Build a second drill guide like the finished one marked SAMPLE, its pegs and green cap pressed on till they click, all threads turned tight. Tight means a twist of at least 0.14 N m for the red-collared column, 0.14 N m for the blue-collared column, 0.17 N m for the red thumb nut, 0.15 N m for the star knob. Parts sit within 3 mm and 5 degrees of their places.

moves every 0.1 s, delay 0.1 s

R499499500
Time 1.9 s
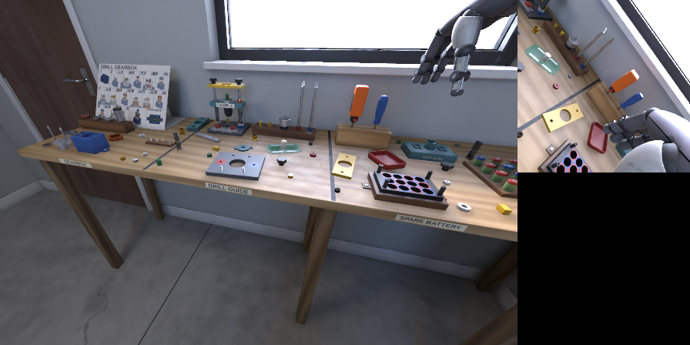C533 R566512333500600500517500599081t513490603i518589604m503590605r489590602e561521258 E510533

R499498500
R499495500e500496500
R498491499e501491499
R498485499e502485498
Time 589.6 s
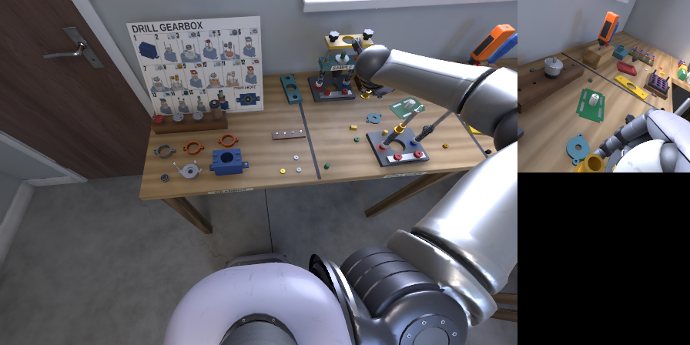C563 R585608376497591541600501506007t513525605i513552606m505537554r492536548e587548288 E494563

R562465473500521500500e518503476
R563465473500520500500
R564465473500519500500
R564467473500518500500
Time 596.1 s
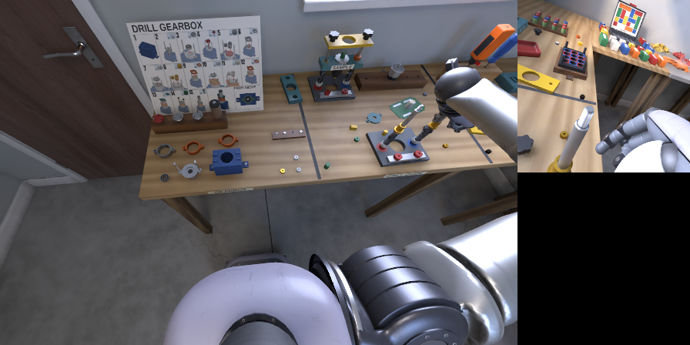C563 R633613350516591537592501460021t513516605i513563606m505537562r492534556e601559268 E494563

Rt500499500i500501500m500500501
Rt500494501i501508501m499501510
Rt500484501i503517501m499509528
Rt500478499i505521499m499533539
Rt500479497i504518497m500550532
Ri504511498m501544516
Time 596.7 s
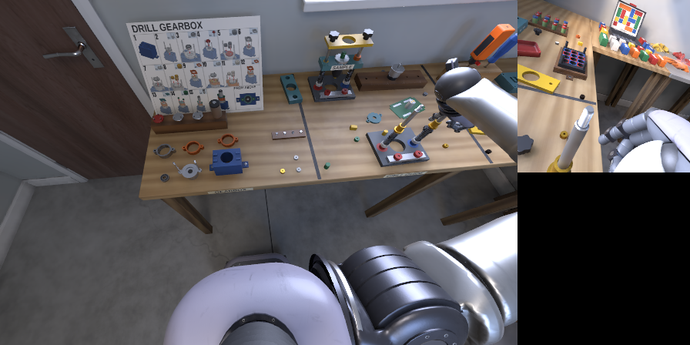C563 R633613350516591537592501460046t513502606i516578607m504545589r492534556e601559268 E494563

Rm501526503
Rt500498500
hold
hold
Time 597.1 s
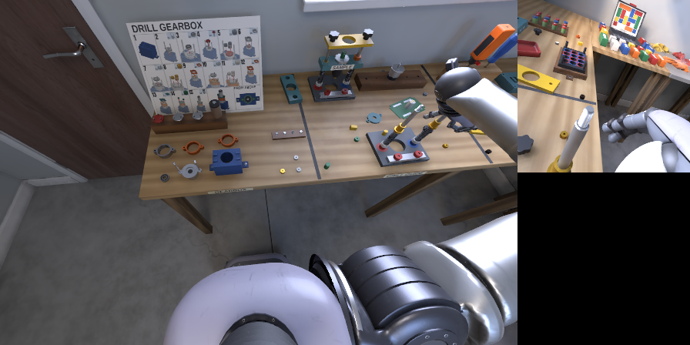C563 R633613350516591537592501460081t512489603i519589604m505588606r492534556e601559268 E494563

R498486500499500501500t500508501i500492501m500496500
R496472501498499501500
R491460505498498501500t500506501m500495500
R484456508497497501500m500495500
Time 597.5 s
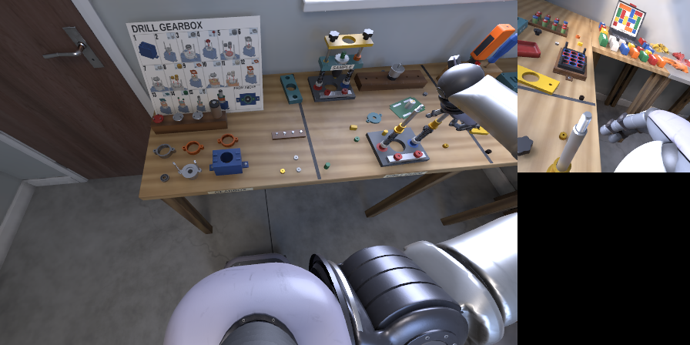C563 R632610350515592537592501460077t513495604i519583605m505586605r492534556e601559268 E494563

R475461514497496502500
R466470519496496502500m500498500
R455485526495495502500
R446498531494495503500
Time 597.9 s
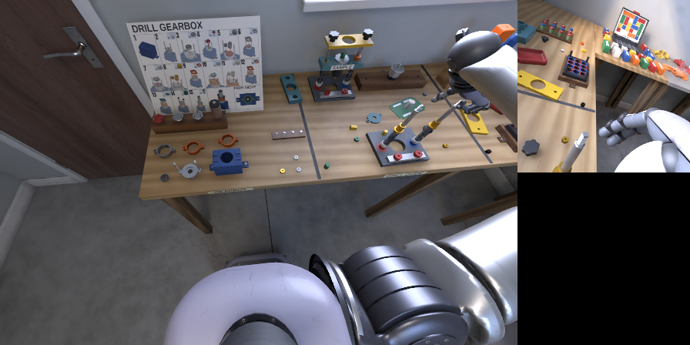C563 R626598354512593534593502463072t512497605i520581605m505582605r492534556e599553272 E494563

R439511535494493503500e471488541
R435520535493493504500e468495543
R434526533492492504500
R433529529492492504500
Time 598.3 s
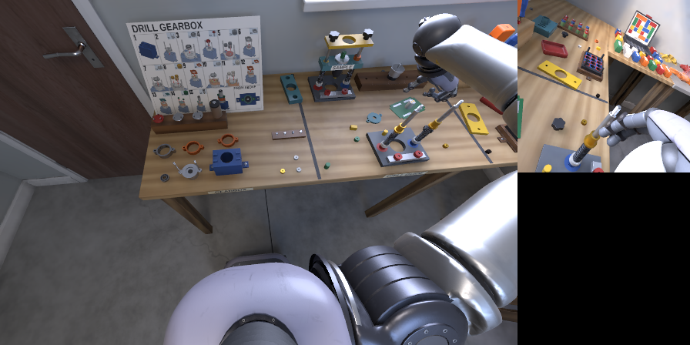C563 R609599364507596529595502469072t512497605i520581605m505582605r492534556e590548284 E494563

R432530524492491504500
R431531519492491504500
R430532513492491503500
R429533506492492503500
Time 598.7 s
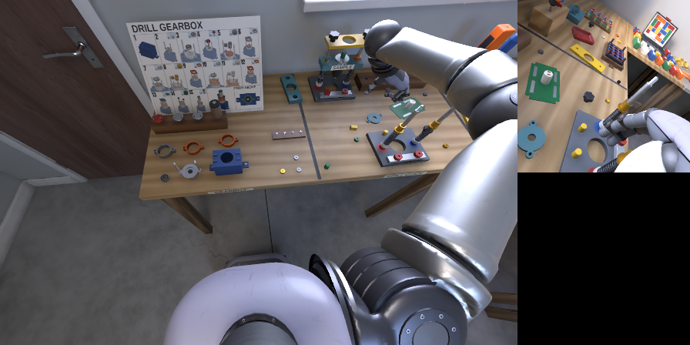C563 R588609372501598520597503478072t512497605i520581605m505582605r492534556e579549296 E494563

R429534499492492503500
R429533492493492503500
R430533487493493502500
R431533484494493502500
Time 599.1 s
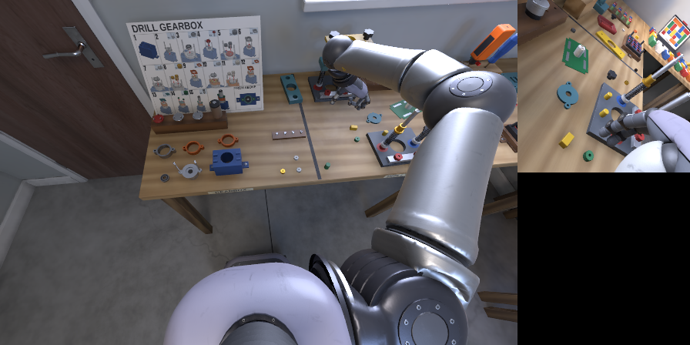C563 R565620373497599511599505486072t512497605i520581605m505582605r492534556e569552304 E494563

R435531484495495502500
R441527485496495501500
R459519489497497501500
R477510493
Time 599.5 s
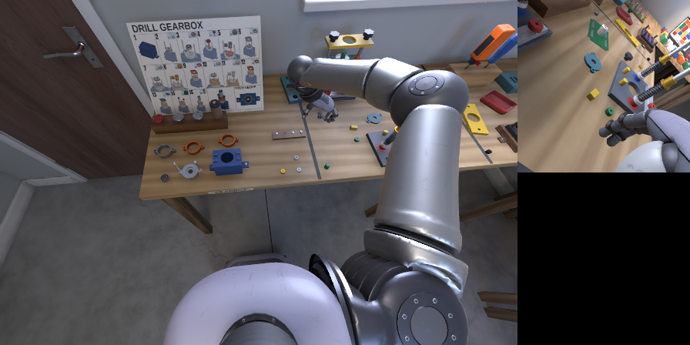C563 R544630369495600505600506492072t512497605i520581605m505582605r492534556e559556309 E494563

hold
hold
hold
hold
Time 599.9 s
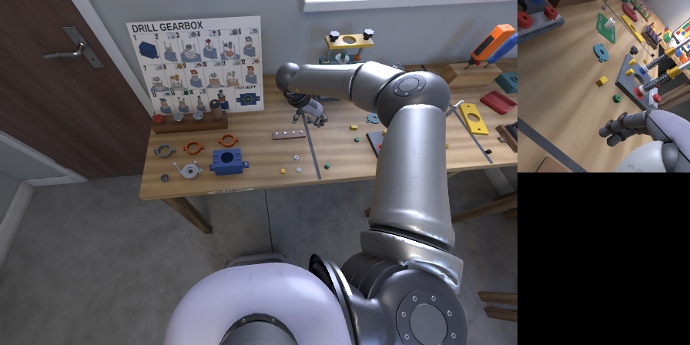C563 R539633367494600503600506494072t512497605i520581605m505582605r492534556e556557310 E494563

B505495504
B513487511
B523478519
B532471525
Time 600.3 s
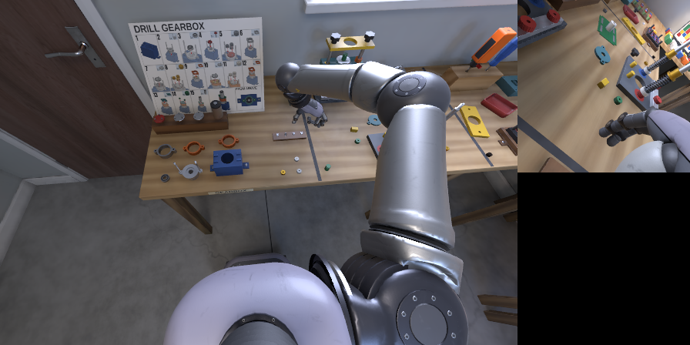C562 R539632368494600504600506494072t512497605i520581605m505582605r492534556e558557311 E494563

B540464530
B545460534
B547458537
B547458537
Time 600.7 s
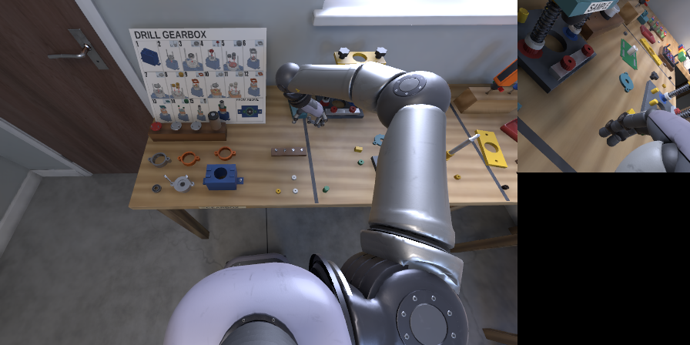C563 R539633367494600503600506494072t512497605i520581605m505582605r492534556e557557310 E494563

B545459536
B541462533
B536468528
B528475522
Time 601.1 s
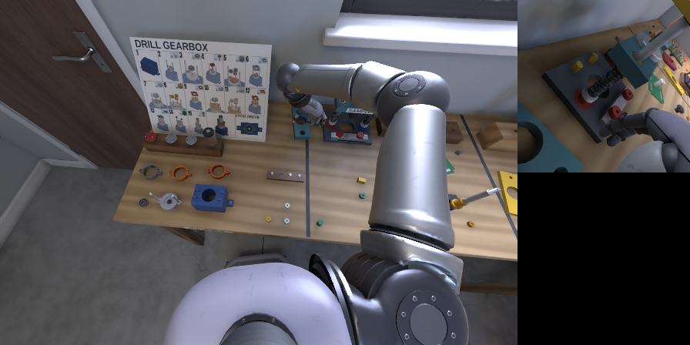C563 R539633367494600503600507494072t512497605i520581605m505582605r492534556e556557309 E494563

B519483515
B509491508
hold
hold
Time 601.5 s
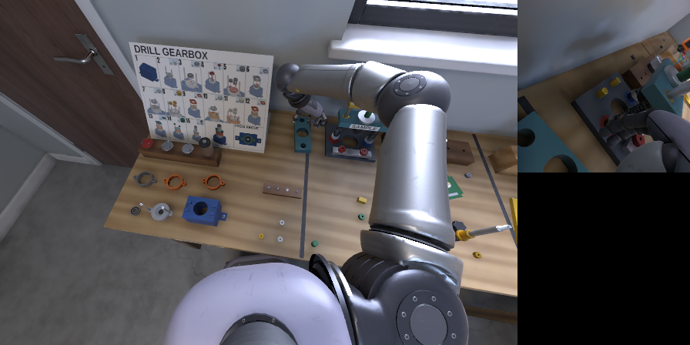C563 R538633366494600503600507494072t512497605i520581605m505582605r492534556e556557309 E494563

hold
hold
hold
hold
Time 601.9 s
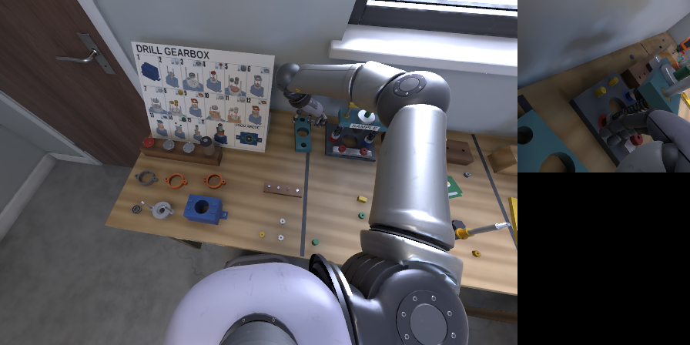C563 R539633367494600503600506494072t512497605i520581605m505582605r492534556e557557310 E494563

hold
R496504500
R494508501
R494509501
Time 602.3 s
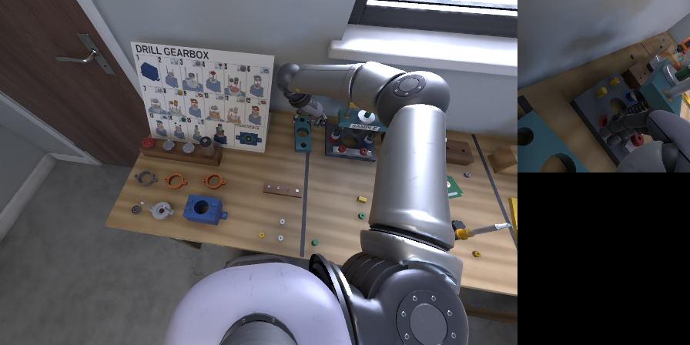C563 R539633367494600503600506494072t512497605i520581605m505582605r492534556e556557310 E494563

hold
hold
hold
hold
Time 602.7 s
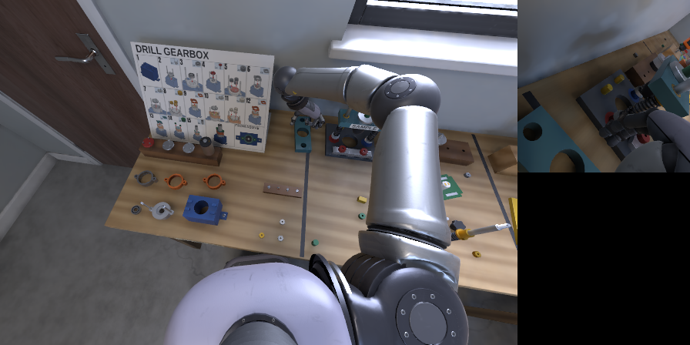C563 R538636367494600503600506494072t512497605i520581605m505582605r492534556e555559311 E494563

hold
R500507500
R502516501
R503525501500499501500
R503529501
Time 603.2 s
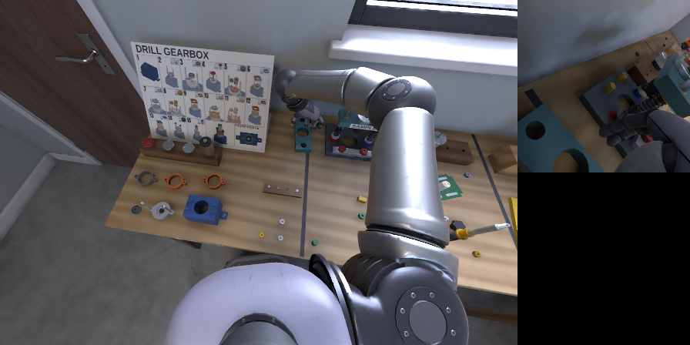C563 R538639368494600503600506494072t512497605i520581605m505582605r492534556e554560311 E494563

R501527501
R500521500501500501500
R499513499
hold
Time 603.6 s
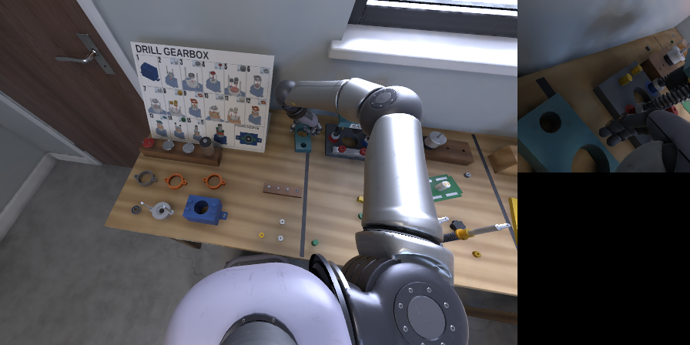C563 R539647368492600503600508494072t512497605i520581605m505582605r492534556e553565312 E494563

hold
R500500499
hold
hold
R499499499
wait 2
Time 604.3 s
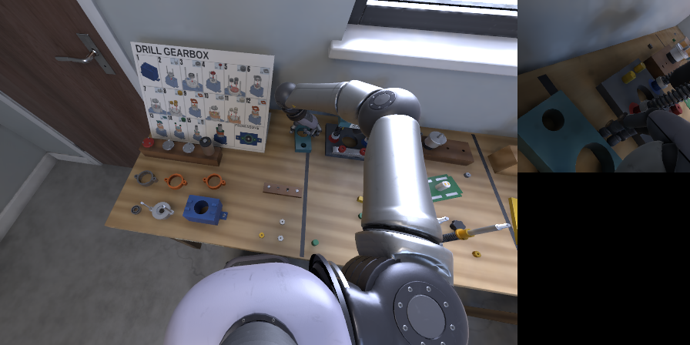C563 R539648368492600504600508494072t512497605i520581605m505582605r492534556e553566312 E494563

R499499498
hold
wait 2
Rt500504500i500495500m500496500
Rm500495500
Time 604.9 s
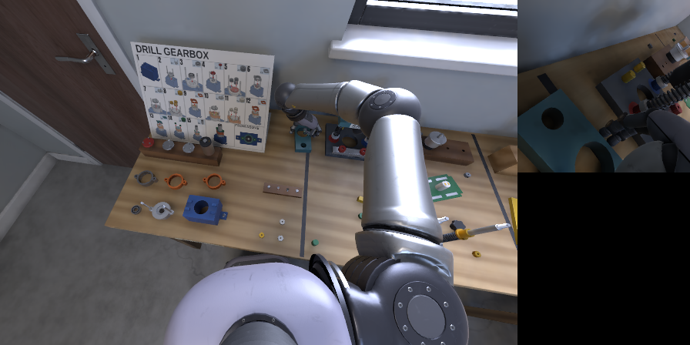C563 R539648368492600504600508494072t512497605i520581605m505582605r492534556e553566312 E494563

Rt500504500i500495500m500495500
Rt500504500i500495500m500495500
Rt500504500i500494500m500495500
Rt500504500i500495500m500495500
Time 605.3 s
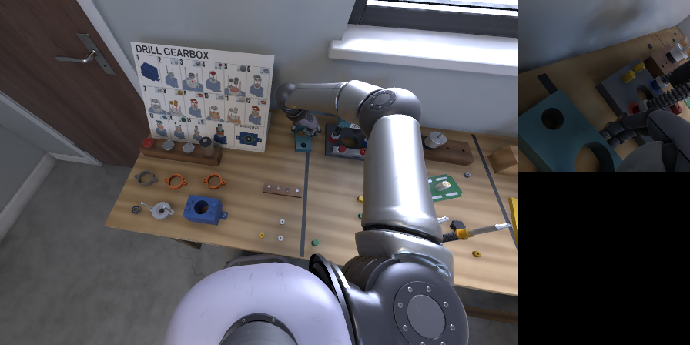C563 R539648368492600504600508494060t513502605i519574605m505575605r492534556e553566312 E494563

Rt500504500i500495500m500495500
Rt500504500i501500500m500495500
Rt500499500m500495500
Rt500510500i500495500m500496499r500500499
Rt501521498i499489499m500491498r500500497
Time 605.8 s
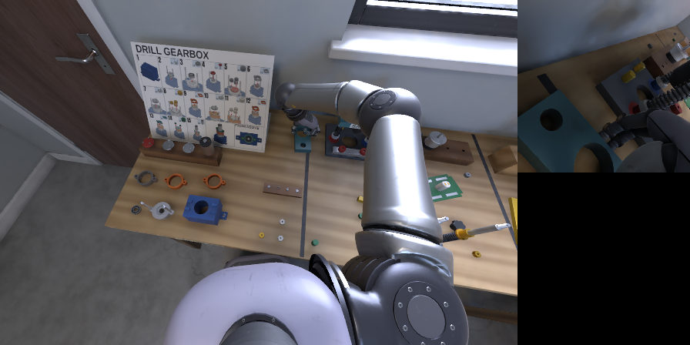C563 R539648368492600504600508494054t513504605i520571605m505570606r492534556e553566312 E494563

Rt502531495i499485499m500487497
R499497499
R499487498500501500500t502530494i499484498m500485496r500500498
R499474495500504500500r500500498
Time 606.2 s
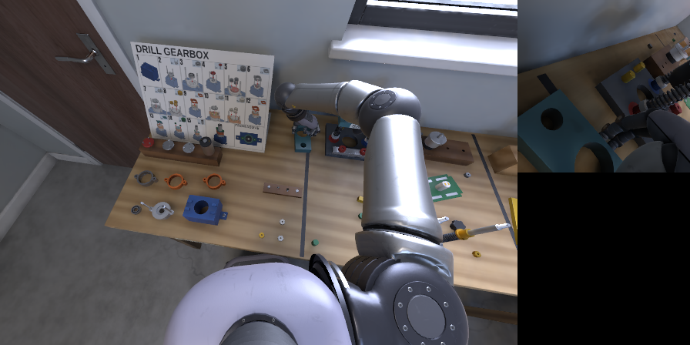C563 R539648368492600504600508494050t513507605i520570605m505570605r492534553e553566312 E494563

R497461485500509500500r500500498
R495453472500516500500
R494451461500522500500r500500498
R493451454500527500500
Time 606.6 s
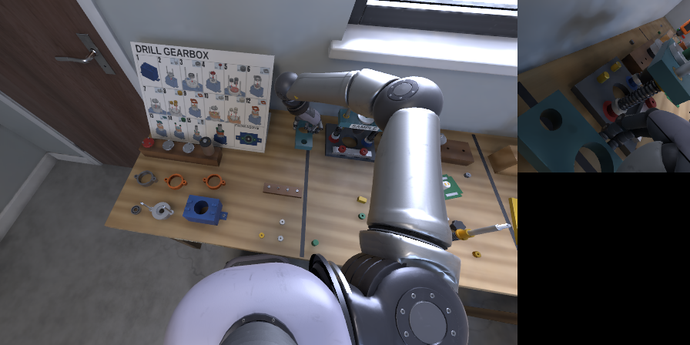C563 R538637363492600505598508484050t513507604i521570605m505570605r492534551e556560310 E494563

R493453450500531500500
R492455448499534500500r500501498
R492457448499535500500
R492458449499536500500e518476483
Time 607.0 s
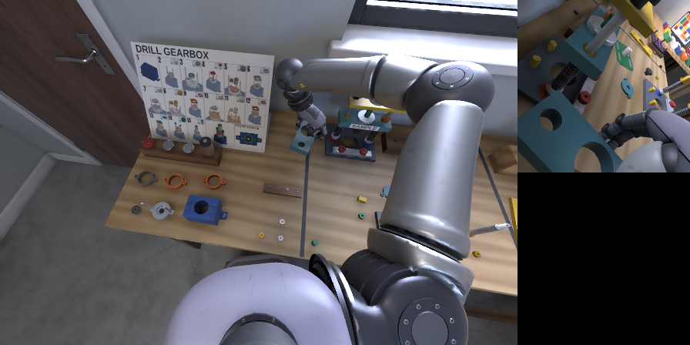C563 R536622348494600507587509452050t513507604i521570605m505570605r492534548e563550306 E494563

R492459449499536499500e516473481
R492459449499537499500m499485497r500501499e517474479
R492460448499536499500
R492459447499536500500
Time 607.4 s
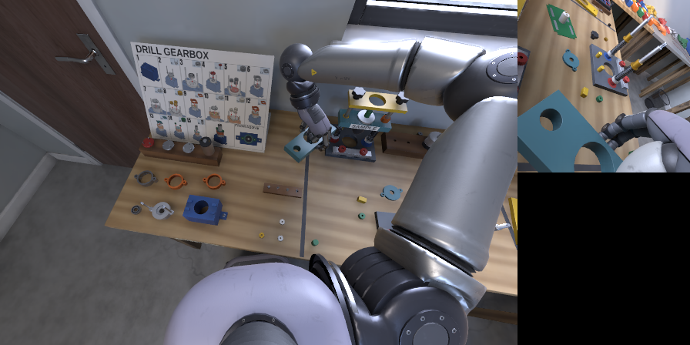C563 R534610333497600509563509422050t513507604i520570605m505570605r492535547e569543300 E494563

R491458446499534500500
R491457445499532500500
R491458446499528500500
R492461450499523500500
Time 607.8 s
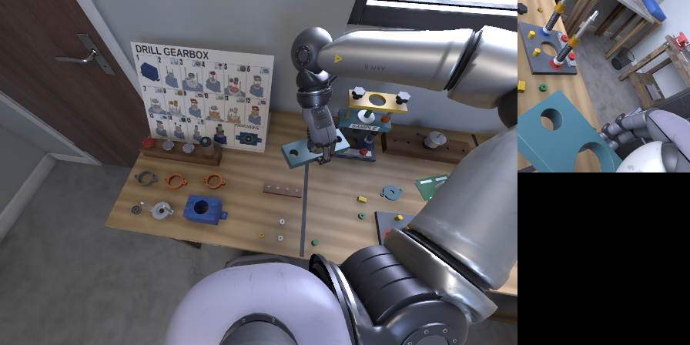C563 R532597316501600509531509405050t513507604i520570605m505570605r492536547e576537291 E494563

R494472464499516500500
hold
hold
hold
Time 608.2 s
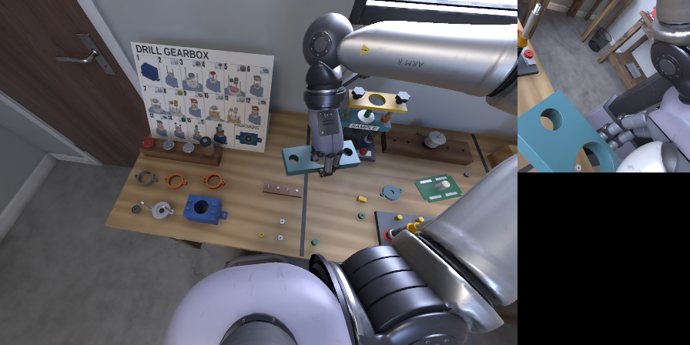C563 R530589306502600509514508401050t513507604i520570605m505570605r492536547e582533284 E494563

hold
hold
B499497498
B496489492
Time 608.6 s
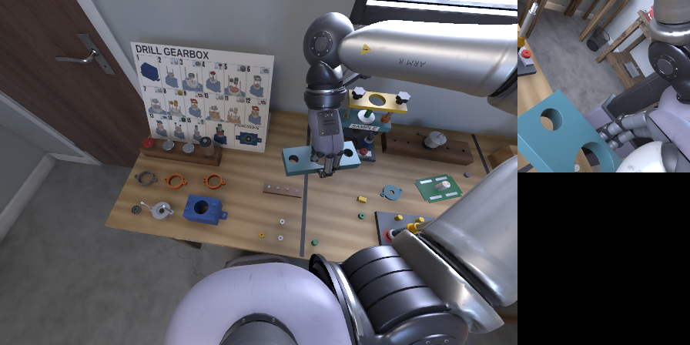C563 R530589305502600508514508401050t513507604i520570605m505570605r492536547e582533283 E494563

B491476485
B487463477
B483453470
B480446465
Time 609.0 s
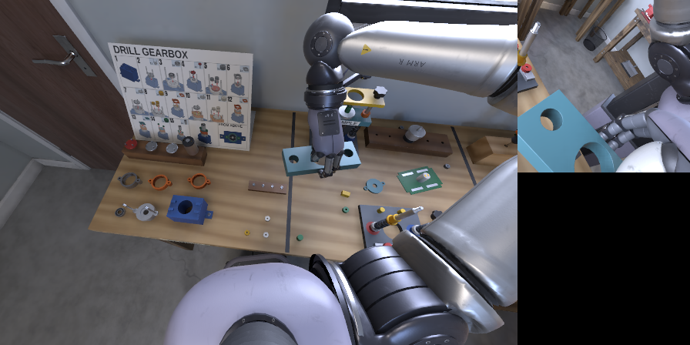C563 R531589305503600508514507401050t513507604i520570605m505570605r492536547e580533285 E494563

B478442462
B478441461
B479443463
B481448466
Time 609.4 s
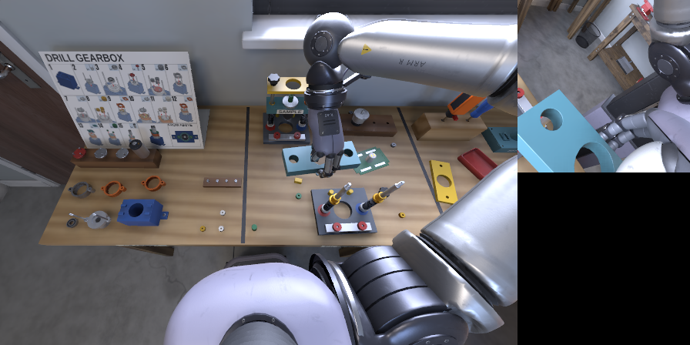C563 R530589305502600508514508401050t513507604i520570605m505570605r492536547e578533285 E494563

B483455470
B487465476
B492476485
B496489493
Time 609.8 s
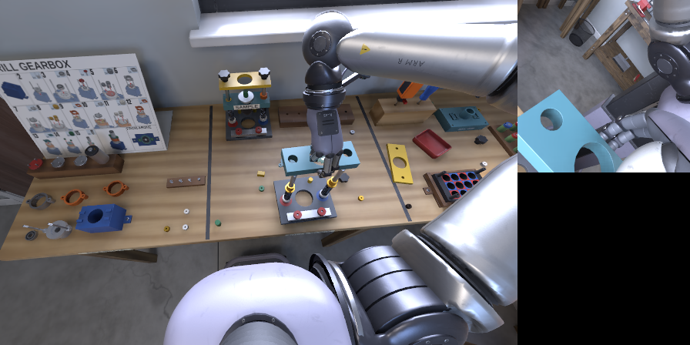C563 R529589305502600508514508401050t513507604i520570605m505570605r492536547e579533285 E494563

hold
hold
hold
hold
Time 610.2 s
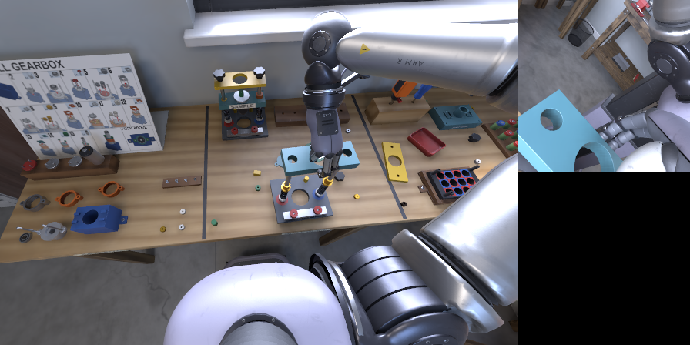C563 R530589305502600508514508401050t513507604i520570605m505570605r492536547e583533284 E494563

hold
hold
hold
R498506500
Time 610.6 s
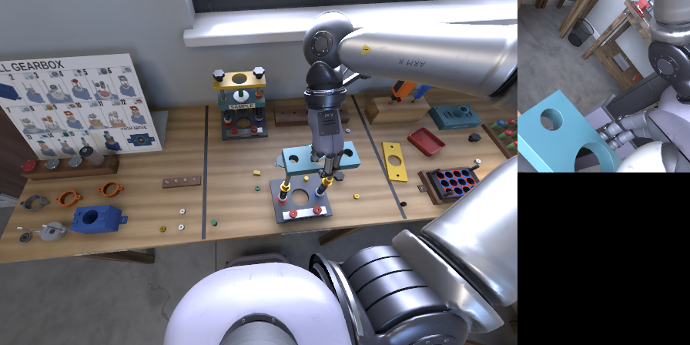C563 R530589305502600508514508401050t513507604i520570605m505570605r492536547e582533283 E494563

R498512501
R499512501
hold
hold
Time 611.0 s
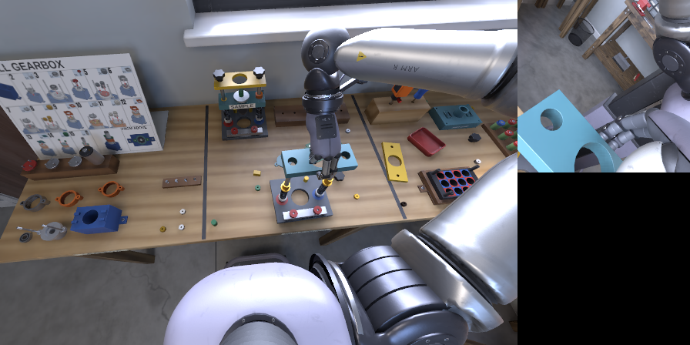C563 R530592306502600508514508401050t513507604i520570605m505570605r492536547e582534284 E494563

hold
R499500499
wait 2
R499500499499499500500
R499501499499499499500
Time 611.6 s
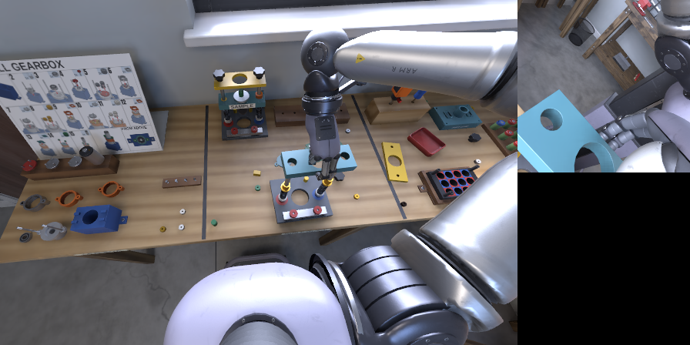C563 R530592306502600508514508401050t513507604i520570605m505570605r492536547e582534285 E494563

R500503499498499499500
R500504499498500498500
R500506499498500499500
R499509499
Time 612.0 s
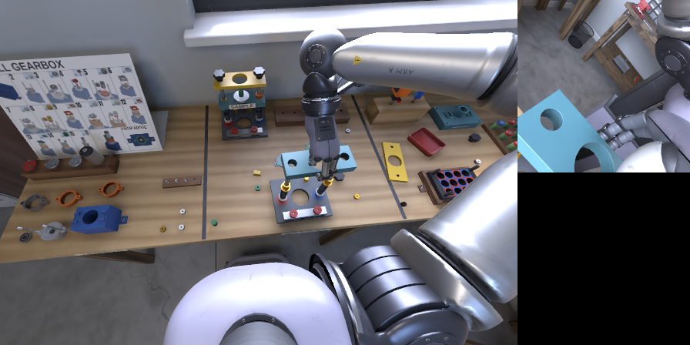C563 R530593306503600507515506401050t513507604i520570605m505570605r492536547e582535285 E494563

R499518499
R499527499
R499540499
R499548499
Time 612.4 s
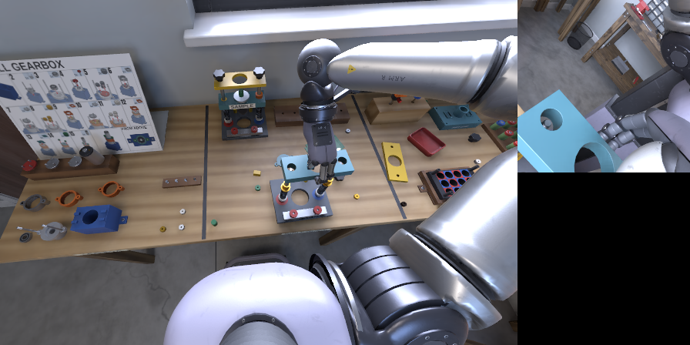C563 R530599306503600505515505401050t513507604i520570605m505570605r492536547e581536287 E494563

R499546499
R499540499
R499532499
R499527499
